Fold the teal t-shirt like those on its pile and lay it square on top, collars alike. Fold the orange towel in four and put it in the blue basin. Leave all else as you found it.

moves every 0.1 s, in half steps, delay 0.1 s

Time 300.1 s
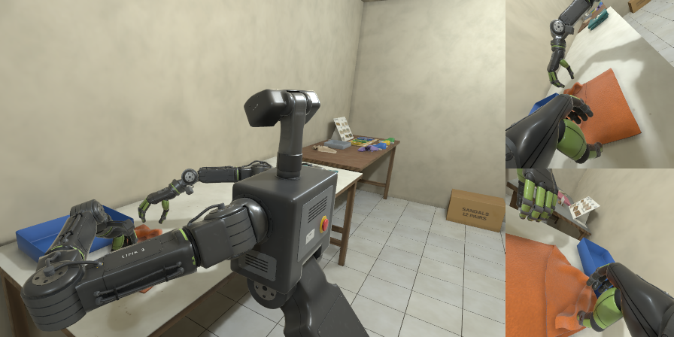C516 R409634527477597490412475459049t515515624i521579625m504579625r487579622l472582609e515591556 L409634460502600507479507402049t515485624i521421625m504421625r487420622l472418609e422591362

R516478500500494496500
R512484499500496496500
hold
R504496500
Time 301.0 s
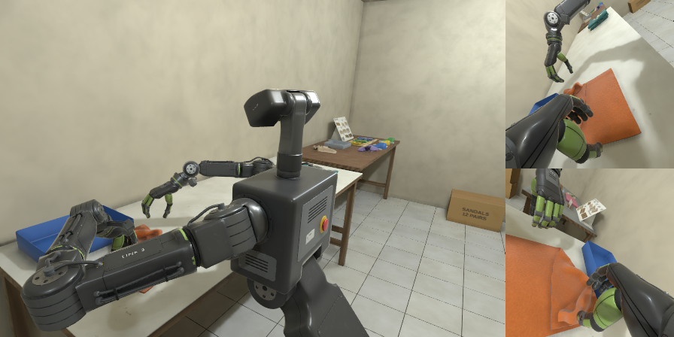C516 R413630527482598490414480453049t515515624i521579625m504579625r487579622l472582609e516588557 L409634460502600507478507403049t515485624i521421625m504421625r487420622l472418609e422591362

R545502489504484496500i500499500m500499500r501499500l500499500 L516502498498506502500t500499500r500501500
R554504484505480494500 L519506496498508502500i500501500m500501500
R560506482505478492500t500502500r500499500 L521508496498508500500i499500500m499500500
R560508482505476492500t500501500e525496511 L521512494498510500500t501495500i499503500m500501500
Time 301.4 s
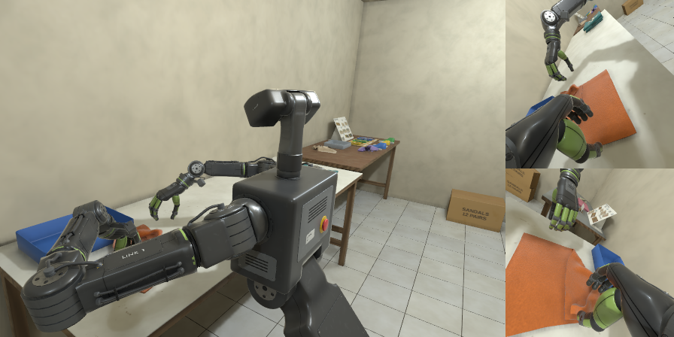C516 R423630524486599492419484443049t515515624i521578625m504578625r488579622l472581609e521588560 L412635459501600506474506404049t515485624i521421625m504421625r487421622l472419609e422591362

R556510482505476492500t500501500l500499500 L521512496498510500500t501500500i500500501m499500500r500501500l500501500
R552512482505476492500m500499500 L521514496498510502500t500496500i500502500m500501500
R551514479505476492500t500501500m500499500r500499500 L521516496498508502500t500501500i501500500r500501500l500501500
R546516481505478494500t501506499i500497500m500499500 L519516496498508500500i500501500m500501500
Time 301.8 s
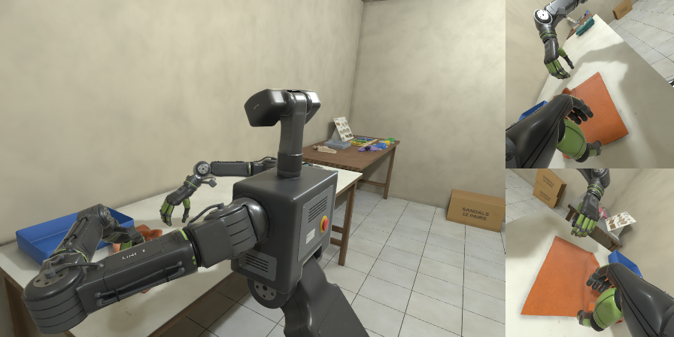C516 R437634520493600494432491427047t515516624i521578625m504578625r487579622l472580609e527588562 L416639458501600504466504406045t515482624i521423625m504422625r487422622l472420609e423592361

R544522481502478496500t500501500i500500501l500499500 L519518496498508500500m500501500r500501500l500501500
R542532481502480496500i500499500 L521522496498508500500
R538538482504482496500m500499500r500499500 L519526496500508502500t500499500i500501500
R534542484504482496500 L517524496500508502500t500499500m500501500
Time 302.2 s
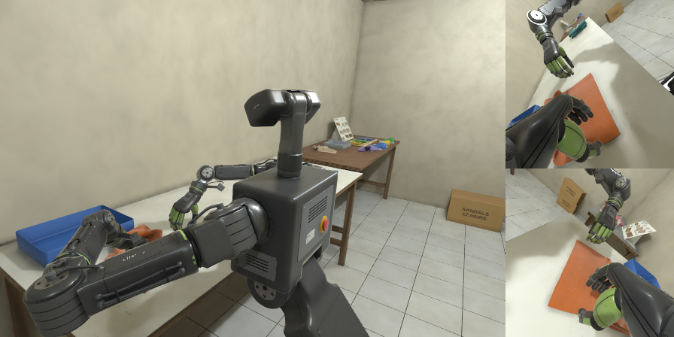C516 R446639516497600496444495417044t515518624i521577625m504577625r487578622l472579609e530591563 L420643457502600503460503408045t515483624i521423626m504423625r487423622l472421609e423594361

R530540485502484498500 L515522496498506500500
R521532490502488498500e502510498 L512516499500506500500
R515522494502492498500e500500500 L508512499
Re498500500
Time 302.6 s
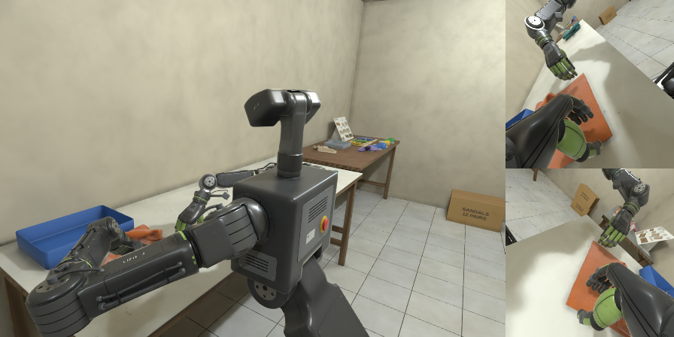C516 R451647514499600498453498412044t515517624i521576625m504576625r487577622l472579609e531594562 L423648457501600502456503410044t515482624i521424626m504424625r487423622l472421609e423595362

hold
R502498498 L502498500
hold
hold
hold
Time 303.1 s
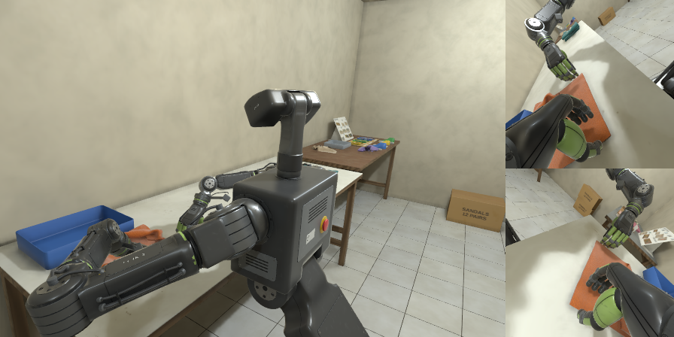C516 R452648513499600498454498411044t515517624i521576625m504576625r487577622l472579609e531594562 L423649457501600503456503410044t515482624i521424626m504424625r487423622l472421609e424596361

R500498500
hold
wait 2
R502502500 L502500500
R500506498 L502504500
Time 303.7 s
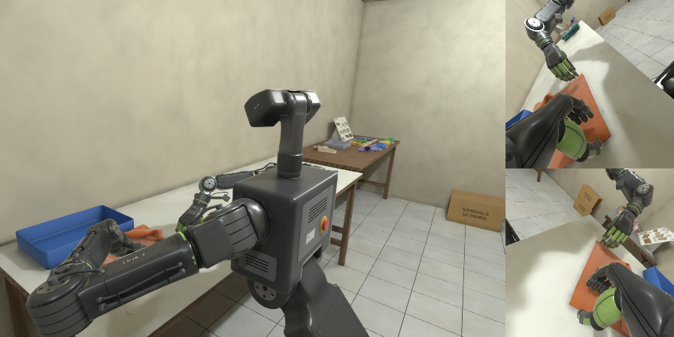C516 R452649513499600498454498411044t515517624i521576625m504576625r487577622l472579609e531594562 L423649457501600503456503410044t515482624i521424626m504424625r487423622l472421609e424596362

R500510498 L502510500
R500512498498498502500 L502512498
R500516498 L504514500
R500518498 L504516500502500500500
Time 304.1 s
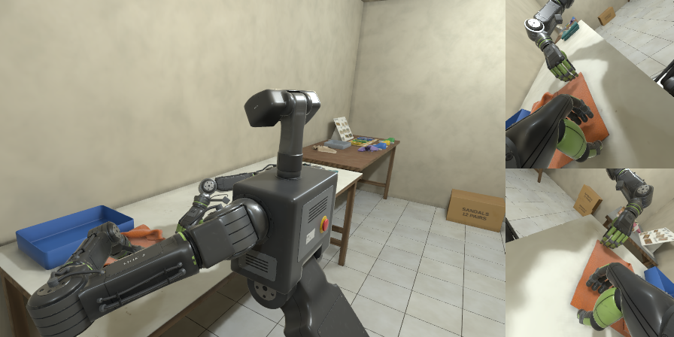C516 R451651513499600497455497411044t515517624i521576625m504576625r487577622l472579609e530595562 L423651456501600503456503410044t515482624i521424626m504424625r487423622l472421609e424597362

R500516498500498500500 L504516500
R500514496 L502514500
R502510498 L502510500
R502506500500500502500 L504506500
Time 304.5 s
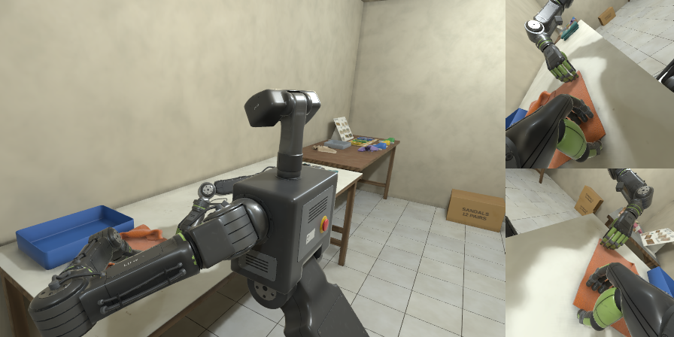C516 R451655512499600497456497410044t515517624i521576625m504576625r487577622l472579609e530598561 L423655457501600503456504410044t515482624i521424626m504424625r487423622l472421609e424598362

hold
R502500500 L502500500500500498500
hold
L502498498500500500500
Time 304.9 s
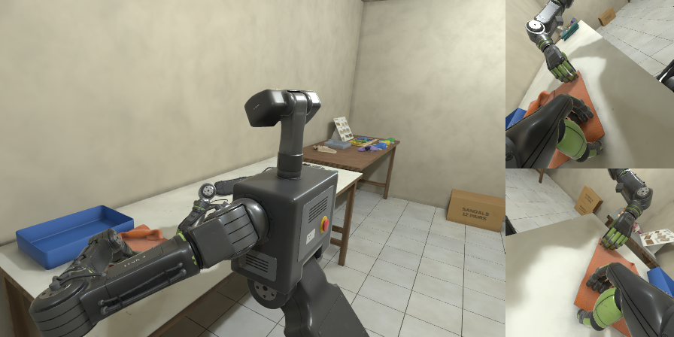C516 R451656512498600497456496410044t515517624i521576625m504576625r487577622l472579609e530598561 L424656457502600504456504410044t515482624i521424625m504424625r487423622l472421609e424599362

L502498498
Ri500500501
R502502500 L502500500
L502502500m501499501
hold
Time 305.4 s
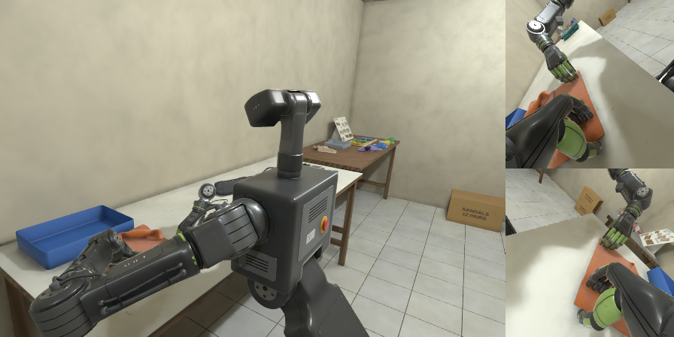C516 R451656512498600497456496410044t515517624i521576626m504576625r487577622l472579609e530598561 L424656457502600504456504410044t515482624i521424625m504424625r487423622l472421609e424599362

R502504500m500501501
Li500499500
Lm500499500
hold
Ri500501499m500501500 L502504500
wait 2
Lm499499501
Lt500501500
Lm499498501
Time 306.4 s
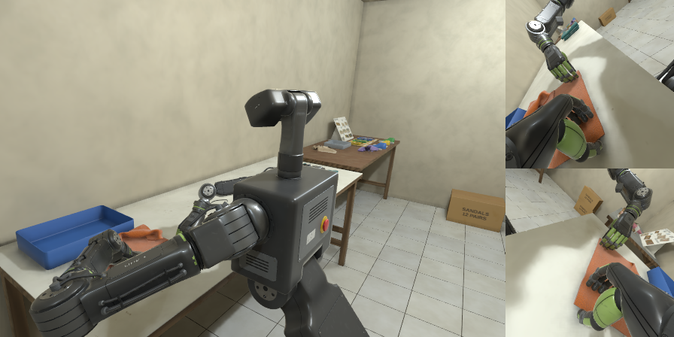C516 R451656512498600497456496410044t515517624i521576625m504576625r487577622l472579609e530598561 L424656457502600504456504410044t515483624i521424625m504424625r487423622l472421609e424599362

Rt500503500i500498500m500498500r500497500l500497500 Lt500499500i499500500m500499500r500505500l500505500
R500502498t500505500i500499501m500499500r500495500l500494500 L502504500t500495500i500503500m500501500r500507500l500507500
Rt501509499i500497500m500498500r500495500 L502504502t500490499i500505500m500503500
R500502496t501514497i500494499m500496499r500496500l500496500 Lt501486498i500507499m500504499
Rt501514497i500492499m500495499r500497500l500497500 L502504502t501486497i500508498m500504499r500502500l500502500
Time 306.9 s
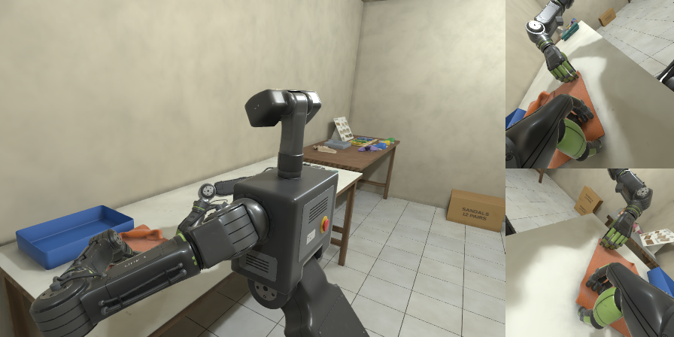C516 R451656512498600497456496410036t515523624i521575625m504575625r487572622l472574609e530598561 L424656457502600504456505410036t515477624i521426625m504426625r487429622l472427609e424599362

R500502496m500495499r500497500 L504504502t501490498i500508499m500505500r500503500l500503500
R500502496t500506499i500494500m500496500r500497500l501497500 Lt500493498m500504500r500504500l500504500
R500502496i500495499m500496500r500496500l501496500 L504502500t500496499i500505500m500504500
R500502496t500503499i500495499r500496500 Lt500496500i500505500m500504500r500504500l500504500
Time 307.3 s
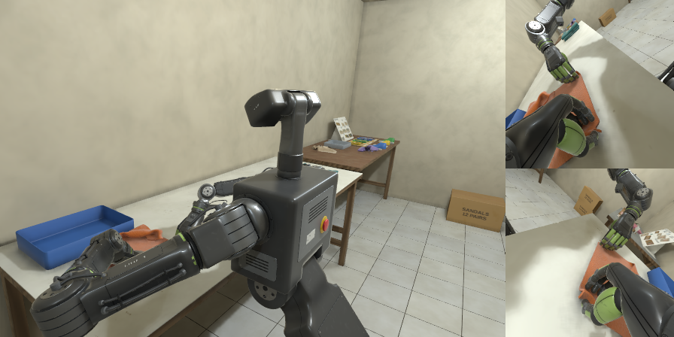C516 R450656511498600496456496410018t516535621i521568625m504569624r487568622l472571609e529599560 L424656458502600504456505410018t516465621i521433625m504431624r487433622l472431609e424599363

R500502496t500503500i500495499m500497500l500497500 L502504500t500497500i500505499
Rt500503500r500498500l500498500 L502504502t500497500i500505499m500503500r500503500l501503500
R500502498i500496500m500498500r500498500l500498500 L504504502t500496499i500506499m500504500r500503500l501503500
R500502496t500503500i500496500m500497500r500498500l500497500
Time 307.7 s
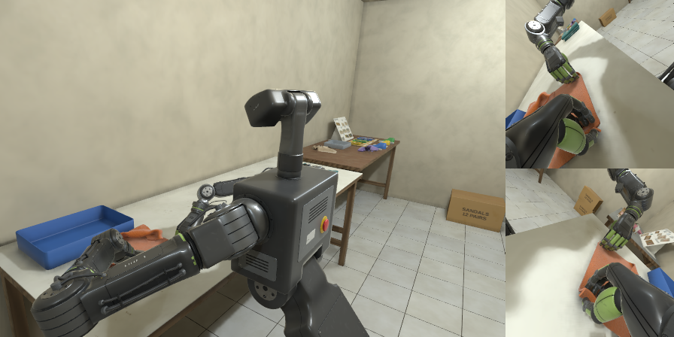C516 R450656510498600497456496410012t516538621i521565624m504566624r487565622l473567609e529599560 L425656459502600504456505410011t516462621i521436624m504435624r487436622l472434609e424600363

R500502496i500495499r500497500l500497500 L502502500r500503500l500503500
R500502496t500503499m500497500r500497500l500497500 L502502500t500497500i500504499m500502500
Rt500503499i499496499r500497500l500497500 L502504500i500504499m500502500r500502500l500502500
R500500498t500503499m500498500 L504504500m500502500
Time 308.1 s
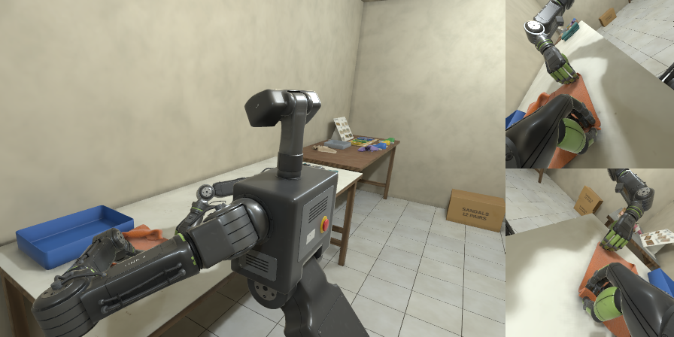C516 R449656509498600497456496410007t516540621i521562624m504562624r487561622l473563609e528599560 L425656460502600504456505410006t516459621i521439624m504438624r487439622l473438609e424600364

R500500496i500496500 L504502500t500497499i500504499m500502500r500502500l500502500
Rt500503499r500499500 L504502500m500502500r500502500l500502500
Rt500504499m500499501r500499500l500499500 L502502500t500497499i500503500m500502500
R502502498i500497499m500499500r500498500 Lt500497499i500503500l500501500
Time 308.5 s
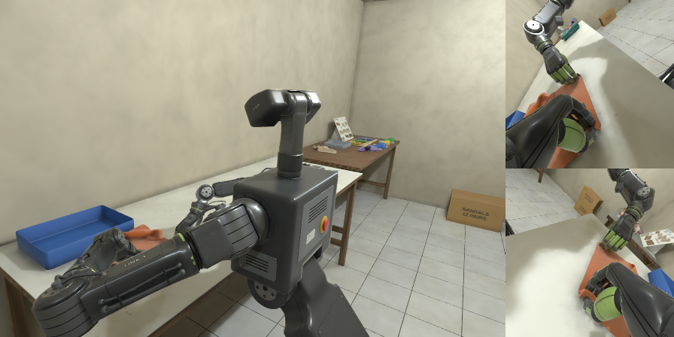C516 R449656509498600497456496410005t516540621i521560624m504561624r487560622l473562609e528599560 L425656460502600504456505410003t516459621i521442623m504440624r487442622l473440609e423600364

R502502498t500505499i500496499m500498500l500498500 Lt500496499r500501500l500501500
Li500503499m500502500r500502500l500501500
Rr500499500 Ll500501500
Rt500506498m500498500r500499500l500499500 Lt500495499i500504499m500502500l500501500
Ri499495499 Lm500502500r500501500l500501500
Rr500499500l500499500 Ll500501500
Li500504499m500503500r500501500l500502500
R502498500r500499500l500499500 L500500498r500502500
R502494500t501505499i500496499 L500496498
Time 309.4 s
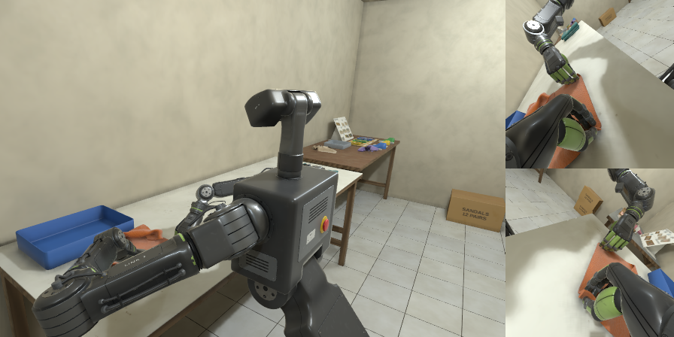C516 R449656509498600497456496410004t515541622i520559624m504559624r487557622l472559609e527599560 L425656460502600504456505410001t516458622i521443624m504441625r487444622l472443609e423600365

R500490500498502500500 L500490498500498500500i500504499l500501500
R500484500r500499500 L500484498m500502499
R502478498498504502500i500496499m500498500l500499500 L502478500502498500500r500501500l500501500
R502476498r500499500 L502474500
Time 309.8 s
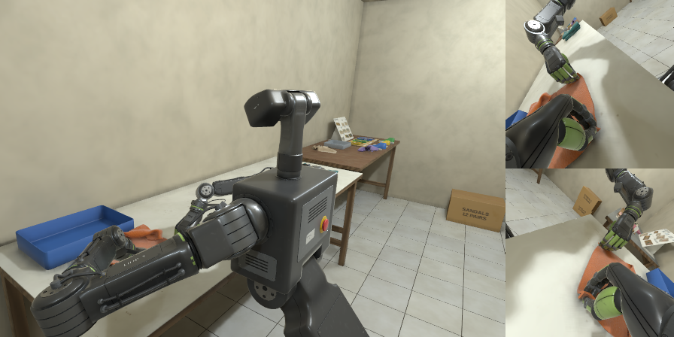C516 R449653509498600496455495411002t516541622i521559625m504559624r487556622l472558609e528598560 L425654460502600504457505410000t516456621i521445624m504443624r487446622l472444609e423599364

R502476500498504502500r500499500 L502474500502498498500m500501500e498486496
R502476500i500495499l500499500 L502476500502498498500
R500478500498502500500t500505498m500498499r500499500 L502478500502498500500
R500482500498502500500 L500480500502498500500t499504503i500500501m500502501r500505500l500505500
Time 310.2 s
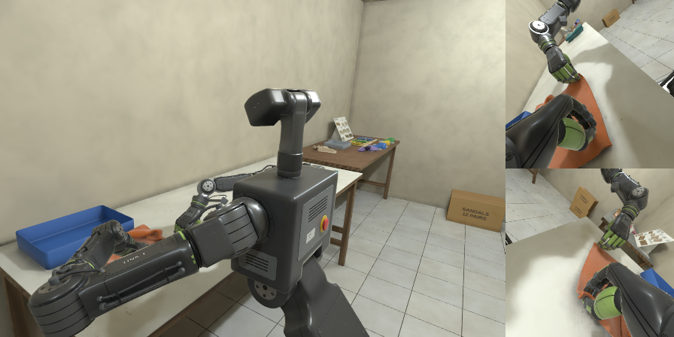C516 R449649509497600495452494412002t516541623i521558625m504558625r487555622l472557609e529596561 L425649460503600506458506409000t516456621i521445624m504444624r487446622l472445609e423597363

R502484500t500506498l500499500 L500484500r500503500l500503500
R502488500500502502500m500498500 L502488500t499503502i500501501m500503501
Lt500498501i500503501m500504501
Rr500499500 Li500504500m500503500
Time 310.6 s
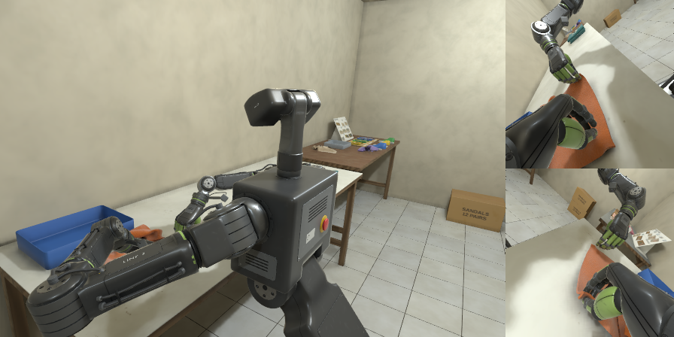C516 R449646509496600494451493413002t516541623i521558625m504557625r487554622l472556609e529595561 L425646460503600507459507409000t515459624i521445625m504447625r487450622l472448609e423596363

Lt500499500i500502500m500501500
Lt501494498i500504499m500502499
Lt501490497i499505498m500503499
Lt501492497m500502499r500499500l500499500
R502498498 Lt500497499i500503499m500500499r500498500l500498500
R500498498 L502500498t500507500i500496500m500493500r500493500l500494500
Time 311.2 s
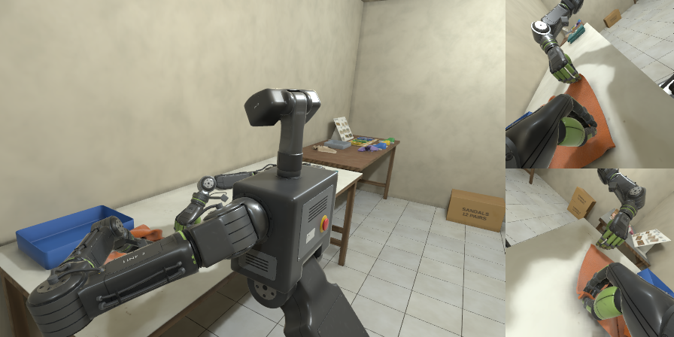C516 R449646509496600494451493413002t516541623i521558625m504557625r487554622l472556609e529595561 L425646460503600506459507409000t515457624i521447626m504449625r487449622l472447609e423596363

R500498496 L500502498m500495500r500495500l501495500
R500500496 L500504498t500511501i500489501m500490501r500492499l499491500
R500500496 L500504498498502502500t500506500i500495500m500495500r500496500l500496500
R500500496 L500502496t500509500i500492500m500491500r500491500l500493500
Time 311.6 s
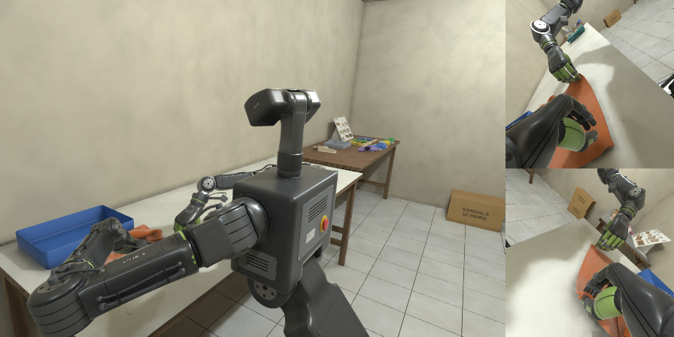C516 R448646508496600494451493413002t516541623i521558625m504557625r487554622l472556609e529595561 L425647460503600506459507409010t515465624i521440626m504441625r487442621l472439609e423596362

R499500494 L498502498t500503500i500498499m500496500r500495501
L500504496t500509500i500492500m500491500r500490500l501491500
R501500494 L500504496498502500500t500503500i500497500m500497500r500496500l500496500
R501500494 L500504498t500509500i500491500m500491500r500491500l500491500
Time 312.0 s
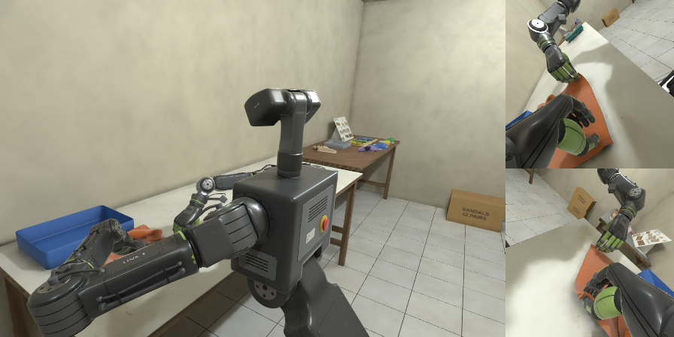C516 R448647508496600494451493413002t516541623i521558625m504557625r487554622l472556609e528596561 L424648459502600505458506410024t515472624i521434625m504433625r487433622l473432609e423596362

R501500494 L500504498t501503500i500497500m500497500r500497500l500497500
R498498496 L498504498500502502500t501509500i500491500m500491500r500492500l500490500
R498498496 L498502498t500503500i500497500m500497500r500498500l500498500
R500500496 L500502498t500509500i500492500m500492500r500492500l500492500
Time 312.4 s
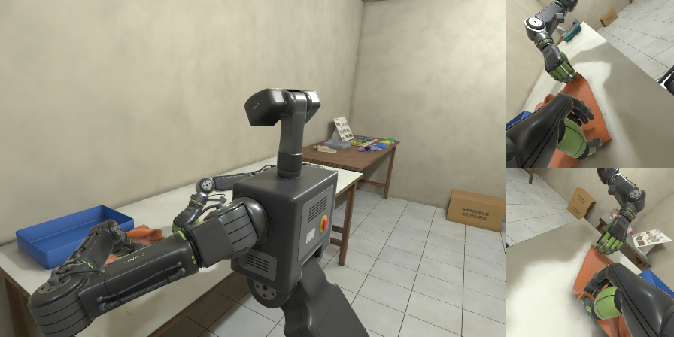C516 R447647506496600494451493413002t516541623i521558625m504557625r487554622l472556609e527596561 L423650459502600504456505410038t515479624i521426626m504426625r487426622l473424610e423597363

R500500496 L502502496498500500500t500501500i500499500m500498500r500498500l500498500
L502502498t500506500i500494500m500495500r500494500l500493500
L500502500t500504500m500497500
R502498498
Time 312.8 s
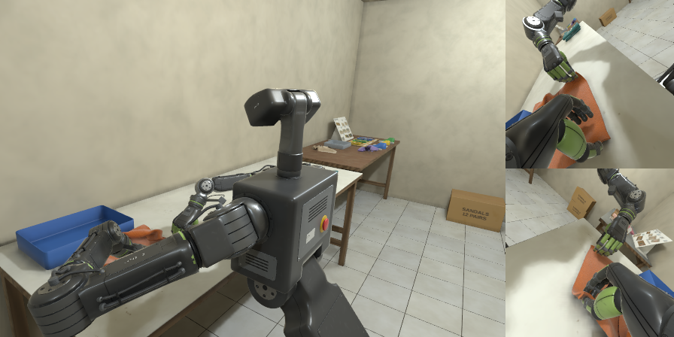C516 R447647506496600494451493413002t516541623i521558625m504557625r487554622l472556609e527596560 L423650458502600504456504410049t515485624i521421626m504421625r487420622l472418610e423597363

L502498498
hold
R502498500
hold
L502504500
L502516500
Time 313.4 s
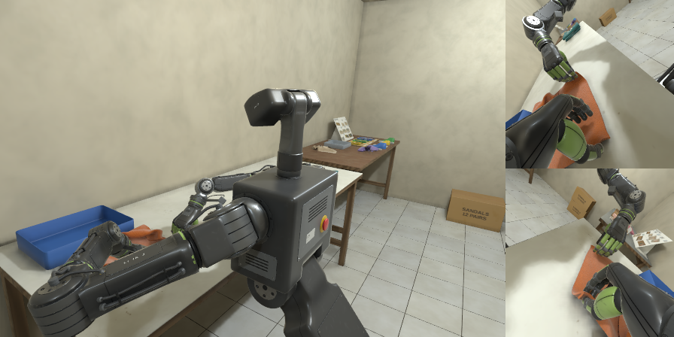C516 R447647506496600494451493413002t516541623i521558625m504557625r487554622l472556609e527596560 L423651458502600504456504410054t515487624i521419626m504419625r487418622l472416610e423597363

L502524500
L502526500
L502518500500502502500
hold
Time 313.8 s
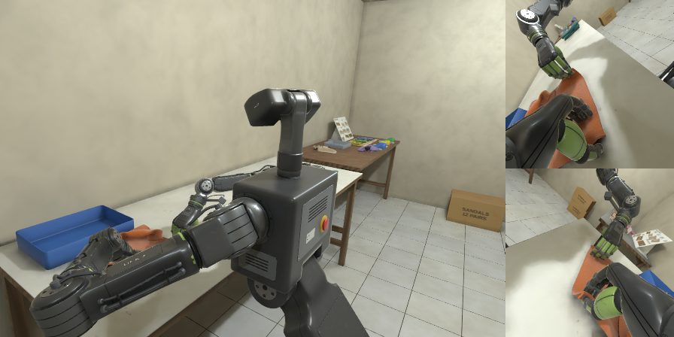C516 R447647506496600494451493413002t516541623i521558625m504557625r487554622l472556609e527596560 L423656458502600504456504410054t515487624i521419626m504419625r487418622l472416610e424599363

hold
hold
L502504498
L502506498m501499500
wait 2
L502506500t500497500i500501500m500501500r500506500l500506500
L504506502t500491499i500504499m500502500
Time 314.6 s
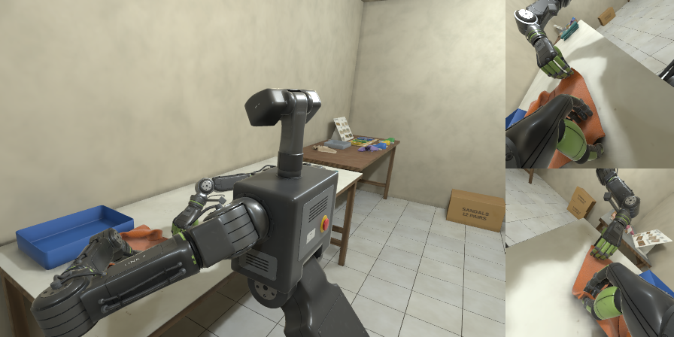C516 R447647506496600494451493413002t516541623i521558625m504557625r487554622l472556609e527596560 L423656458501600504455504411054t515488624i521419626m504419625r487418622l472416610e424599363

Lt500485499i500507500m500503500
L504506502i500507500m500503500l500502500
L504504502t501484497i500510499m500505499r500502500l500503500
Lt501486497i500511499m500507500r500505500l500505500
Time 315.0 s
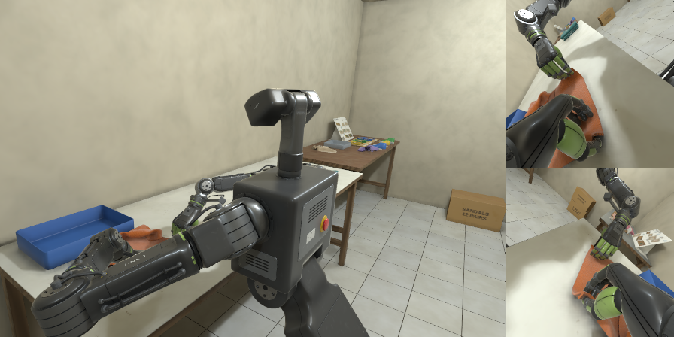C516 R447647506496600494451493413002t516541623i521558625m504557625r487554622l472556609e527596560 L424656459501600504455504411037t515475623i521423625m504423625r487424622l472422610e424600364

L502504498t501488497i500511498m500507499r500506500l500506500
L502504498i500509499m500506500r500506500l500506500
L504504500t500494499i500508499m500505500r500505500l500505500
Lm500505500r500504500l500504500
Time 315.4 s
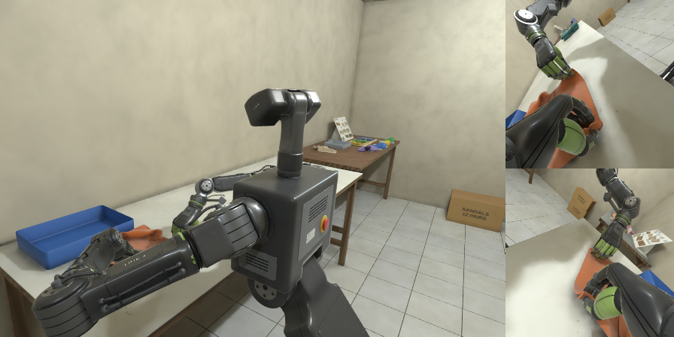C516 R447647506496600494451493413002t516541623i521558625m504557625r487554622l472556609e527596560 L424656460502600504455504411016t516462621i521433624m504430624r487430622l472428610e423600364

L502502498t500496499i500506499m500504500r500504500l500504500
L502502498t500495499i499506499m500505500r500504500l500504500
L502502500
L504502500t500495499i500505499m500504499r500503500l500503500
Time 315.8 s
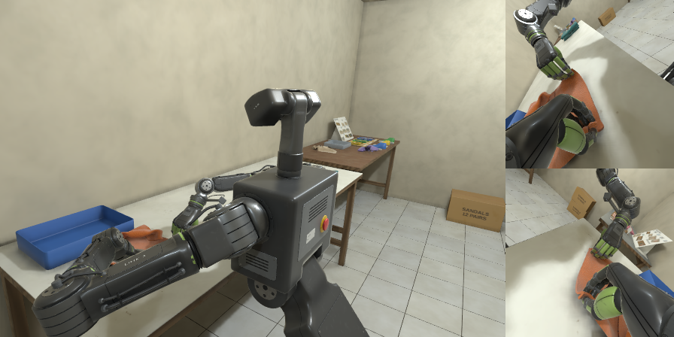C516 R447647506496600494451493413002t516541623i521558625m504557625r487554622l472556609e527596560 L424656460502600504455504411009t517460620i521437624m504433624r487435622l472433610e423600365

Lt500494498i500505499m500505499r500503500l500503500
L504502500
Lt500494498
L504502500m500504499r500501500l500501500
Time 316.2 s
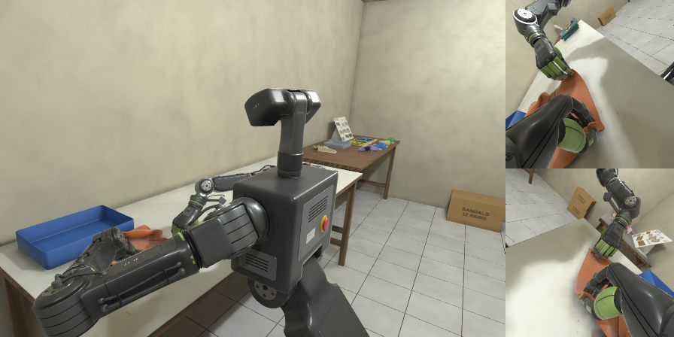C516 R447647506496600494451493413002t516541623i521558625m504557625r487554622l472556609e527596560 L424656461501600504455504411005t517459621i521441623m504436624r487439622l472437610e423600365

L504502502t500493498i500504499m500504499r500501500l500501500
Lm500505499r500502500l500502500
hold
Lt500492497
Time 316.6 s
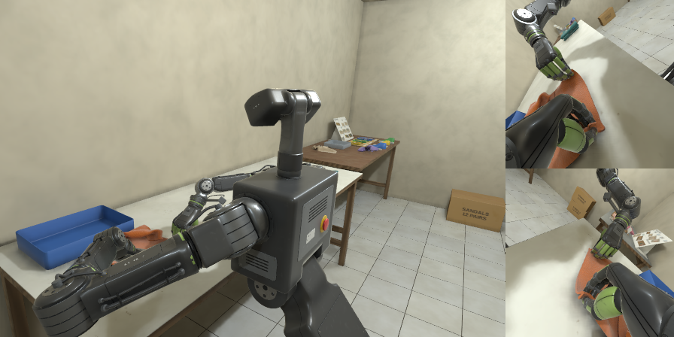C516 R447647506496600494451493413002t516541623i521558625m504557625r487554622l472556609e527596560 L425656461501600504455504411004t517459621i521442623m504437624r487441622l472439610e423600366

Li500504499r500501500
hold
hold
Lm500505499l501501500
hold
Lt499491497i500504499r500501500
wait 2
Li500505499r500501500l500501500
Lm500505499
Rt501508497i500494498m500498499 L502502500
R502494500t501509497m500497499 L502494500500498498500
R502490500500502500500 L500484500t499492497r500501500l500501500
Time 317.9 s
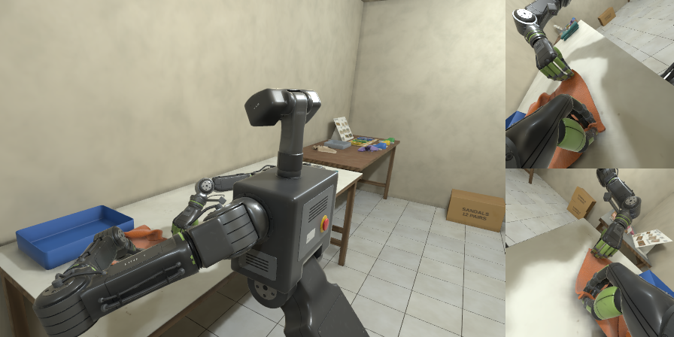C516 R447647506496600494451493413002t516541623i521558625m504557625r487554622l472556609e527596560 L425656461501600504455504411003t517459622i521443624m503439625r487443622l473441610e423600366

R504484502498504500500 L498470500502498498500
R504478502t501509497i499494498l500499500 L498458500504498498500t499493498
R504472502498504502500 L498448502504498498500
R504466502498504504500r500499500 L496440502506498499500r500501500l500501500
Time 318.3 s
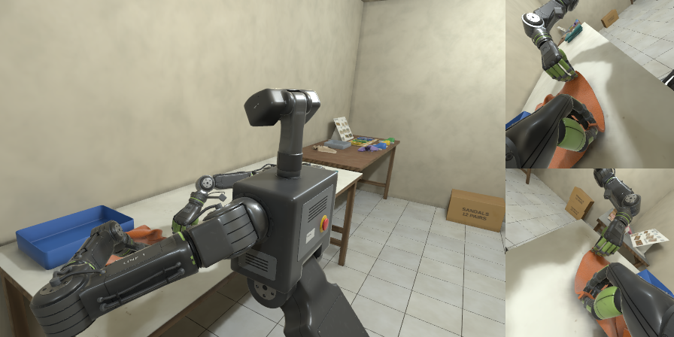C516 R447644506496600493449492414001t516541623i521558625m504557625r487554622l472555609e528595561 L424649461503600506457507410000t517458622i521443624m504442624r487444622l473442610e423598365

R504462502496506504500t501510497i500493498 L496438502506496499500m500502500
R504460502494506503500 L496440504506496497500
R502458504493508505500 L494442503509496495500r500501500e499482492
R499454506491508507500m501496498l500499500 L492440503513494495500l500501500e501482490
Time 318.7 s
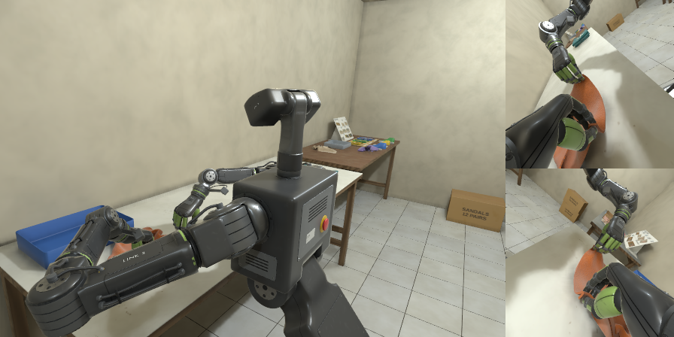C516 R447636507493599490446487417001t515542623i521558625m504557625r487553622l472555609e530593562 L422637462505599511460512409000t517457622i521442624m504443624r487445622l473443610e423595363

R499448506489508507500t501510496i499492497r500499500 L491440505513494495500e501484490
R499446506489510509500 L491442505513496495500e498484496
R497444508491510509500 L491442505513496495500e498486498
R497442510491510509500 L491442505512494497500e500492496
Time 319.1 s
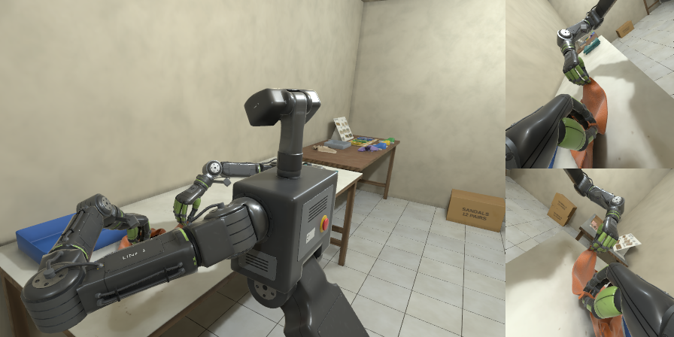C516 R446623508485597482440477423001t515542623i521558625m505557625r487552622l472554609e535590564 L420622464508597522464523410000t517457622i521442624m504443624r487446622l473444610e423590361

R495438510489508509500 L491440507512494497500e500492496
R495440508489508509500 L493442505513494495500
R497438508489510509500 L493442505513494495500
R499438506489510509500e513480506 L494442503511494495500
